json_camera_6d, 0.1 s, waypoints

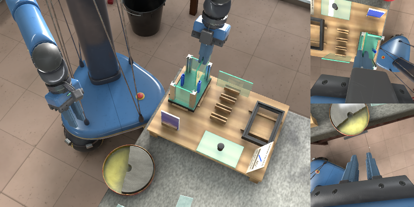R -237 49 1045, 20 76 62, -56 61 -57, 22. L 147 -136 1051, -11 72 69, -89 -38 26, 3. Base. Camera 1091, -3 -52 -85
{"right": {"position": [-0.237, 0.049, 1.045], "rotation": [0.807, 0.228, -0.545, -0.555, 0.608, -0.568], "gripper": 0.022}, "left": {"position": [0.147, -0.136, 1.051], "rotation": [-0.452, 0.583, -0.675, -0.886, -0.382, 0.263], "gripper": 0.003}, "base": [0.000, 0.000, 0.000]}

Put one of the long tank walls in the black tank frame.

{"right": {"position": [-0.237, 0.048, 1.045], "rotation": [0.807, 0.228, -0.545, -0.555, 0.608, -0.568], "gripper": 0.022}, "left": {"position": [0.149, -0.133, 1.057], "rotation": [-0.433, 0.585, -0.686, -0.896, -0.366, 0.253], "gripper": 0.000}, "base": [0.000, 0.000, 0.001]}
